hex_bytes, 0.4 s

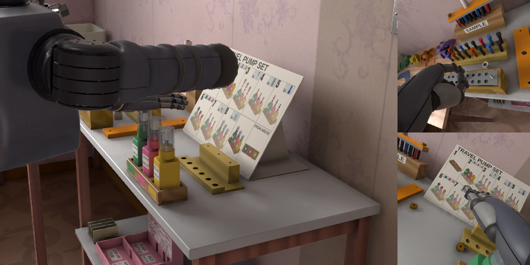R -118 488 1420, 23 89 40, 78 -42 47, 28, tips 55 104 75, 26 141 101, 4 153 102, -17 144 98, -40 123 85. L -382 390 1676, 0 100 0, -53 0 -85, 0, tips 33 -78 95, 29 -110 121, 5 -41 64, -10 -38 59, -22 -37 55. Base. Camera 1413, 0 34 94, 100 -1 0

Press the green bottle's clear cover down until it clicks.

8778826F6800800800B54800800800800800800800800800800800800800800800800800800800800800FFF800800800800800800800800800800800800800800800800800800
